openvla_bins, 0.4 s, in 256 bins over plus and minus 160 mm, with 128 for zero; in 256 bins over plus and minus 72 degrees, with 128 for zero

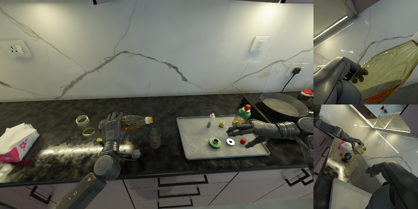R 355 152 564, -56 55 62, -80 -55 -24, 96, tips 15 -12 123, 23 106 124, 6 106 125, -10 40 66, -21 39 60. L -168 89 633, 4 -14 99, 21 97 13, 62, tips 16 -8 126, 21 -90 128, 4 -80 125, -12 -84 121, -27 -86 109. Base. Head -3 40. Camera 625, 0 -77 -64

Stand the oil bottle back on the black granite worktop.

128 128 128 128 128 128 255 128 128 128 128 128 128 128 128 128 128 128 128 128 128 128 129 132 131 128 124 133 126 128 128 128 128 127 128 128 128 128 128 128 128 128 128 128 128 128 128 128 128
